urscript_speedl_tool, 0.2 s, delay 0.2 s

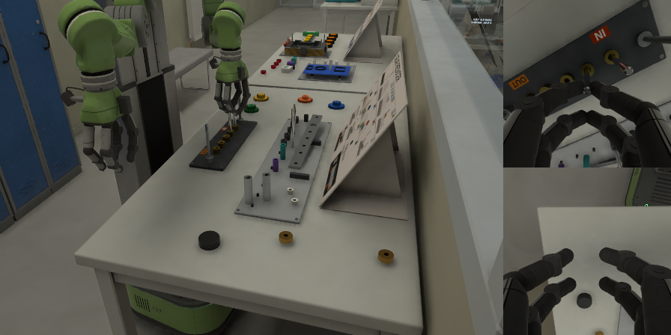R -279 379 716, 0 100 0, 27 0 96, 26, tips 18 -21 147, 18 21 147, -18 21 147, -18 -21 147. L -65 443 1141, -1 100 0, 73 0 68, 2, tips 18 9 147, 18 -10 147, -18 -6 145, -18 6 145. Base. Camera 544, -1 49 87, 100 3 0

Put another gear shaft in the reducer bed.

speedl(in_tool([0.000, 0.000, 0.000, 0.00, 0.00, 0.00]), a=5) # right
rq_move(202) # right
set_thumb([0.000, 0.000, 0.000]) # right
set_index([0.000, 0.000, 0.000]) # right
set_middle([0.000, 0.000, 0.000]) # right
set_ring([0.000, 0.000, 0.000]) # right
speedl(in_tool([-0.001, -0.001, -0.004, 0.00, 0.00, 0.00]), a=5) # left
rq_move(239) # left
set_thumb([0.000, 0.010, 0.002]) # left
set_index([0.000, -0.009, 0.002]) # left
set_middle([0.000, -0.010, 0.002]) # left
set_ring([0.000, 0.010, 0.002]) # left
set_base([0.000, 0.000, 0.00])
